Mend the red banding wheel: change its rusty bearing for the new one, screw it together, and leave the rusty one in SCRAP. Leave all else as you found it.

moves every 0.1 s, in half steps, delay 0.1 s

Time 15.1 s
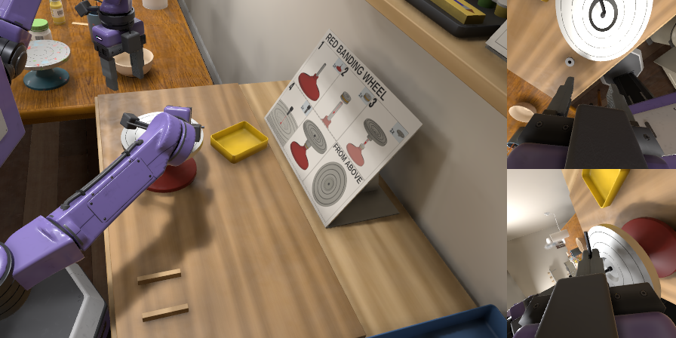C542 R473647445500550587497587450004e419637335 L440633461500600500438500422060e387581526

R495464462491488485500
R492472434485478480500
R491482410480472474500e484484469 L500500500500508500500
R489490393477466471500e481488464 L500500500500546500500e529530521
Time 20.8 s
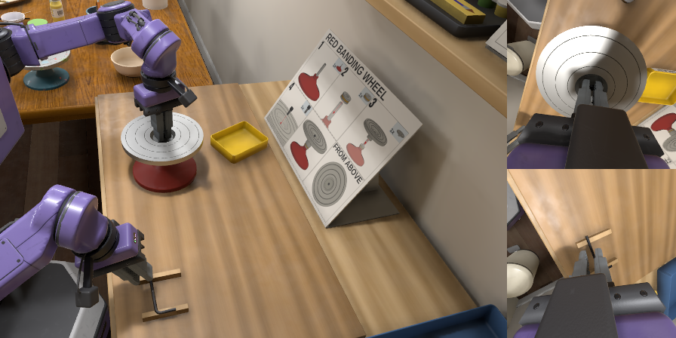C542 R464670363535591521592463512014e382642299 L461656444500600500572500569009e426624516

R492480548529522544500e548500526 L500502500500338500500
R494480549530524542500 L500502500500338500500
R494478549530524542500 L500502500502338501500e481444498
R495478547530524542500 L500502500500338503500
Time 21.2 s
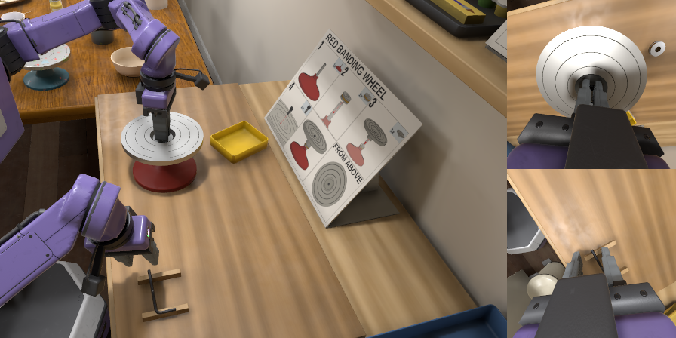C542 R463667371517593532598483496036e390641303 L461656444501600499497501600009e423615517

R493476546529522544500 L500502500499338502500
R494476549529522544500 L500502500500338500500e476444491
R494474549529522544500 L500502500500338500500
R494474549530524542500 L500502500502338501500e476446485
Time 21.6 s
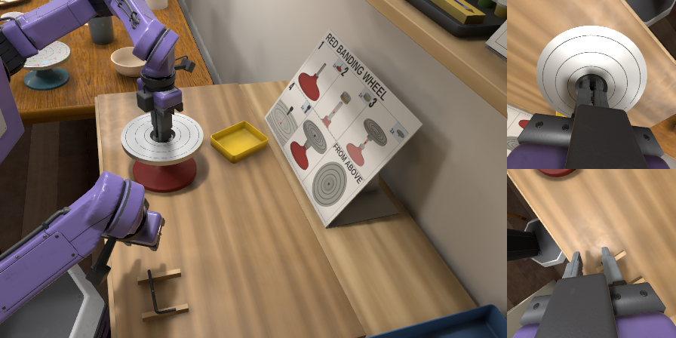C542 R462663378501589545598507484036e395640307 L461656444500600499424501565009e420606517

R495474547530524542500 L500502500499338502500
R495474547530524542500 L500502500499338502500
R497476549530522542500 L500502500499338502500e470444476
R497482549529522544500 L500502500502338501500
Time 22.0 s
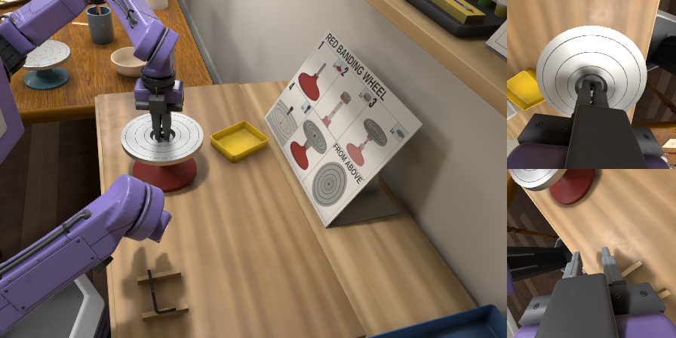C542 R461659385489580559592531475036e399639309 L461656444500600499401500487009e416597515

R498488547529522544500 L500502500502338501500e470446468
R498492547529524544500 L500502500502338501500
R498496547530524542500e507526508 L500502500500338500500e466448462
R499498548530524542500e504532508 L500502500500338500500
